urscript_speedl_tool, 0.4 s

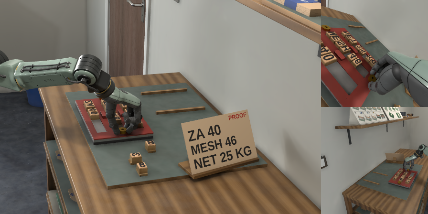R -82 763 1525, 3 100 2, 83 -3 55, 21, tips 19 36 149, 31 78 150, 8 74 150, -14 49 80. Base. Camera 819, 2 41 91, 100 -5 0

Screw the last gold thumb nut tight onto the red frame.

speedl(in_tool([0.000, 0.000, 0.000, 0.00, 0.00, 0.00]), a=5)
rq_move(251)
set_thumb([0.005, 0.051, -0.020])
set_index([-0.005, -0.032, -0.010])
set_middle([0.000, -0.024, -0.012])
set_ring([0.000, 0.000, -0.010])
set_base([0.000, 0.000, 0.000])
